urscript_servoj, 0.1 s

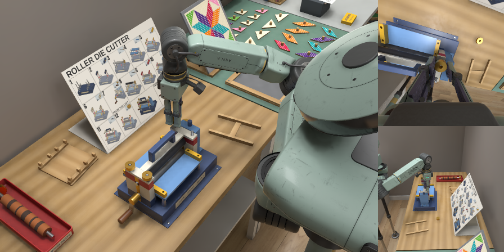R joints 75 105 -66 111 -67 106 -153, 621 -121 196, 0 0 -100, 25 -97 0, 25. Torso joints 603. Base. Camera 59 607 1022, 42 -60 -68, -81 -58 1
servoj([1.3160, 1.8343, -1.1525, 1.9308, -1.1647, 1.8515, -2.6653])
rq_move(201)
set_torso([0.603])
set_base([0.000, 0.000, 0.0000])

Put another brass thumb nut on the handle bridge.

servoj([1.3181, 1.8317, -1.1544, 1.9331, -1.1672, 1.8499, -2.6650])
rq_move(210)
